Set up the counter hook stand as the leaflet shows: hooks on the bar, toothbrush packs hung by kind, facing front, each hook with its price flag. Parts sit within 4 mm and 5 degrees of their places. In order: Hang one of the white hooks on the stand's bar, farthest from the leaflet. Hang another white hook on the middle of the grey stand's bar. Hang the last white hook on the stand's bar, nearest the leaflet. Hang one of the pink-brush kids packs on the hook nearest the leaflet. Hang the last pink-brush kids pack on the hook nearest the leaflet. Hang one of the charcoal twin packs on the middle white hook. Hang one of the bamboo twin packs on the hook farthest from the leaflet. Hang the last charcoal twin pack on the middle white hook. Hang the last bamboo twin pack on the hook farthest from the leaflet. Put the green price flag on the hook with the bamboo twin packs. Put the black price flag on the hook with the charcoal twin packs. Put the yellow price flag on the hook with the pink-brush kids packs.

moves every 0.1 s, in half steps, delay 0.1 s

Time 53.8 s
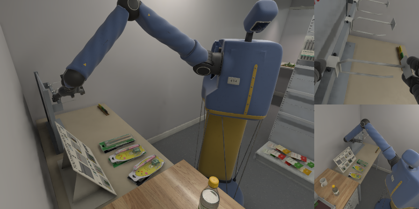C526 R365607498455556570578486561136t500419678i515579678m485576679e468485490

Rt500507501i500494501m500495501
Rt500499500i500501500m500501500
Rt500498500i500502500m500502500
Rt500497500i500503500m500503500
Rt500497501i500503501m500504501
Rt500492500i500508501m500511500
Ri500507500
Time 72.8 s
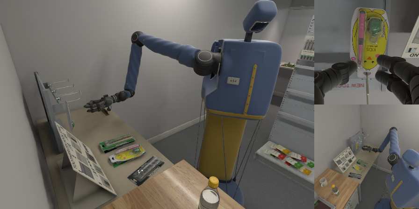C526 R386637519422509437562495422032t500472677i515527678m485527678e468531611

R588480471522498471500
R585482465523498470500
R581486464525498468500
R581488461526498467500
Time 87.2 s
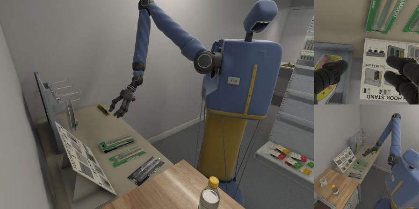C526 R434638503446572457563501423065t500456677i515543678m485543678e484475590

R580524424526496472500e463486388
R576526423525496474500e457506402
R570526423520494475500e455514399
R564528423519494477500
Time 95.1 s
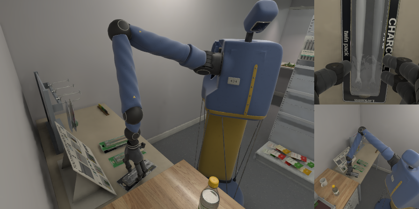C526 R473687421500600500576500435051t500463676i515536678m485536678e456513486

R500438506
R498418517500500503500
R493418534499500504500
R486430550496502507500
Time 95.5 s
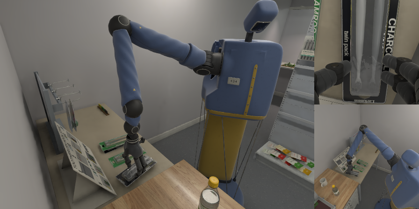C526 R472677422499600500576500435051t500463676i515536678m485536678e456507493

R479446566495502509500
R475458576495500509500e493478592
R474464577495500509500e512454572
R473464579493502510500e532428544
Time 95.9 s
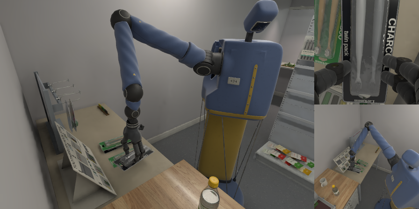C526 R467665435494600495575501434051t500463676i515536678m485536678e454500513

R471464580495502511500e543416533
R471462583495502511500e534436551
R468466583495502511500e519462579
R466468583492502512500e515472592
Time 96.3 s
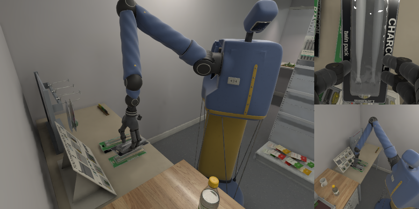C526 R461658451487599490574503433051t500463676i515536678m485536678e462484524

R464468585490502513500e522472590
R464466585490502513500e528470590
R463464586490504513500e532468588
R459464590491504516500e538468591
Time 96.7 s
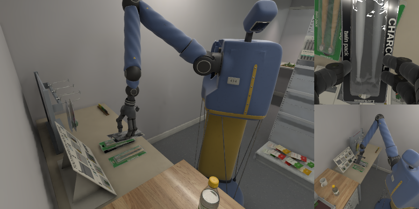C526 R452651468478596483573505432051t500463676i515536678m485536678e467477544

R455466595489502517500e542474592
R450468596486502517500e545478595
R448468596485504519500e542484595
R446470592485504519500e541494594
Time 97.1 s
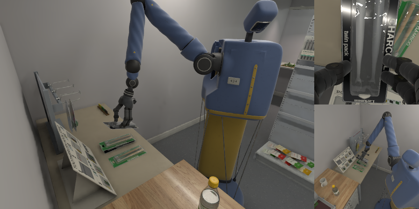C526 R442645488468591476571506430051t500463676i515536678m485536678e477470564

R445472591484502520500e538504594
R442474591482502522500e535512594
R440476589482504522500
R435480587481504523500
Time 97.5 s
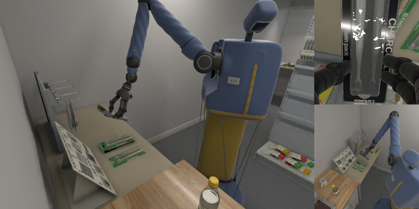C526 R430639506455582466569507428051t500463676i515536678m485536678e486469584

R430484583478504523500
R426488581477502525500
R424490577478502526500
R421494572477504528500
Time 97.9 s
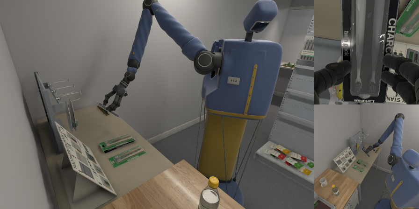C526 R416636522444570457566507425051t500463676i515536678m485536678e492477603

R420498565474504528500
R417504556473502529500
R415508549473502529500
R416514539473502529500
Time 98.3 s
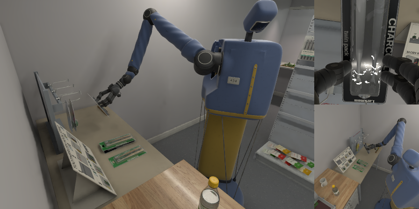C526 R396635538430547446563505423051t500463676i515536678m485536678e490495618

R417516532473502529500
R423518524474502528500
R427520516475502526500
R434520509478502523500
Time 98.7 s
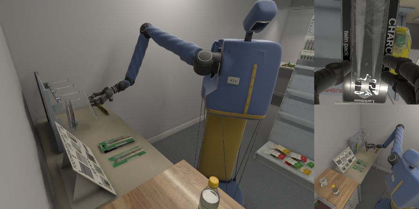C526 R379638547423522440562502422051t500463676i515536678m485536678e483520625

R438518505481502520500
R452514501485502516500
R469508498489502512500
R486502495
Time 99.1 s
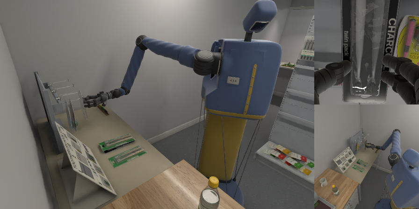C526 R366642549422502438562500422051t500463676i515536678m485536678e475541623

R496498496497502503500
R501496499
R501496499500502500500
hold
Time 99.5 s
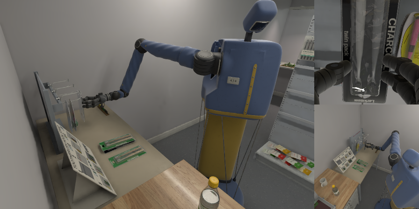C526 R364643549421498438562500421051t500463676i515536678m485536678e473545621

hold
R498492496
R496484493
R491476492
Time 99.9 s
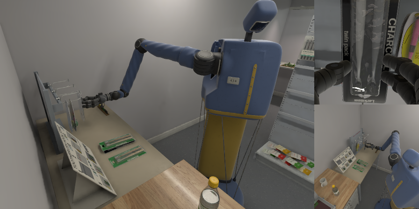C526 R363642548421498439561500421051t500463676i515536678m485536678e473545622

R490474490501502499500
R488476489
R488480489
R487488488
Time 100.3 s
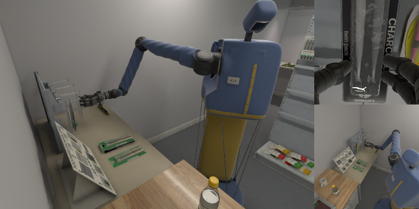C526 R361638547420499440560500420051t500463676i515536678m485536678e474541622

R484494485
R483498484
R481502482
R477502481499500501500
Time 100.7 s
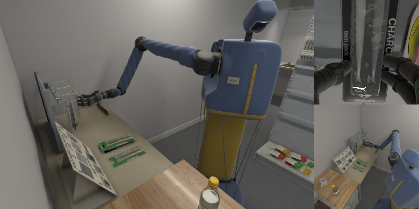C526 R357637544420499440560500420051t500463676i515536678m485536678e473542620

R474502475
R469502471499500501500
R465500470
R464498469499502501500
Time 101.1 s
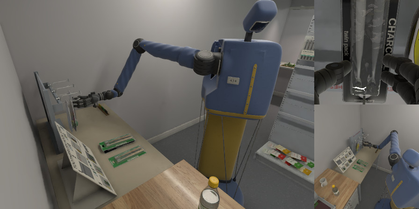C526 R351638540421498439561500421051t500463676i515536678m485536678e469545617

R464496469497502503500
R468496473
R477500478
R486500489
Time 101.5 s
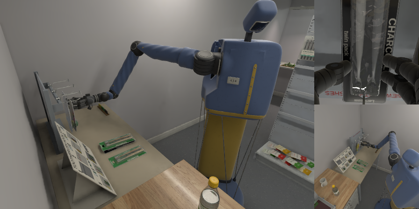C526 R343638533420496440560499420051t500463676i515536678m485536678e465549612

R494500492
hold
R501500499
hold
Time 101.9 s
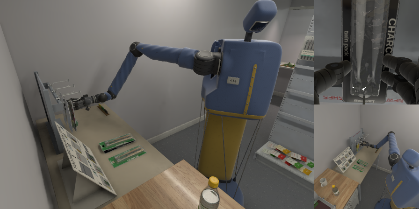C526 R340639532420496440560499420051t500463676i515536678m485536678e464551610

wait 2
Rt500511498i500491498m500491498
Rt500501500i500499500m500499500
Rt500499500i500501500m500501500
Rt500498500i500503500m500503500
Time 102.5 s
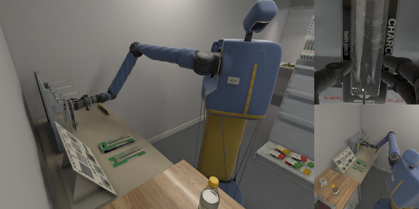C526 R340639531420496440560499420052t500462676i515536678m485536678e463551609

Rt500497500i500504500m500504500
Rt500495500i500506500m500505500
Rt500496500i500504500
hold
